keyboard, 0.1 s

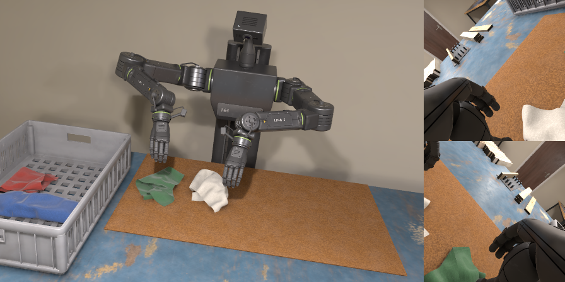R -97 668 1303, 0 100 -4, 10 -4 -99, 38, tips 13 14 105, 17 65 105, 3 64 106, -10 65 102, -23 67 92. L 129 704 1244, 0 100 -1, 32 1 95, 38, tips 13 -14 104, 18 -65 105, 3 -64 105, -11 -65 102, -23 -67 92. Base. Camera 807, 4 41 91, 99 -10 0

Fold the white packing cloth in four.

R> f2 x1 L> a7 f5 s4 q1 x1
